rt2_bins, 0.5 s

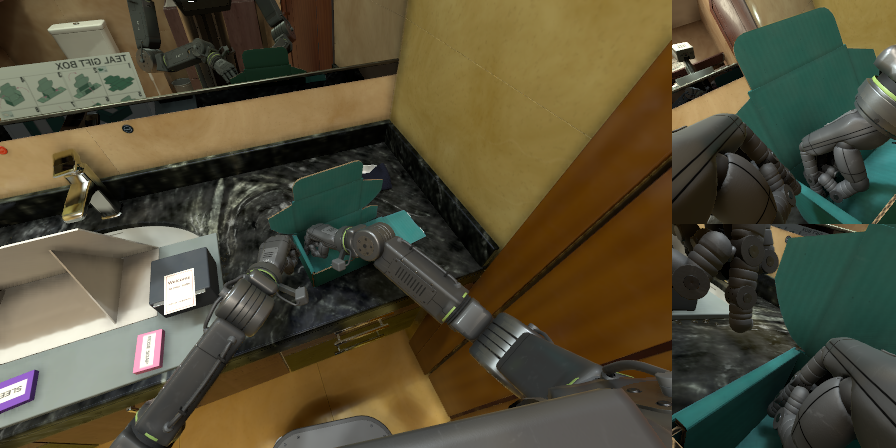R 531 -14 32, 4 46 -89, 82 49 29, 0, tips 18 37 67, 15 40 105, 5 36 63, -9 34 56, -18 32 50. L 484 12 103, 39 -37 -84, -89 6 -44, 0, tips 18 -37 68, 15 -38 104, 5 -37 63, -8 -34 56, -19 -33 50. Base. Head -10 51. Camera 128 -13 638, 62 -11 -78, -17 -98 0

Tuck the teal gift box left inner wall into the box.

0 126 128 129 128 128 128 255 128 128 128 128 128 128 128 128 128 128 128 128 128 128 128 128 128 127 128 128 128 255 128 128 128 127 127 129 128 128 128 128 128 128 128 128 128 128 128 128 128 128
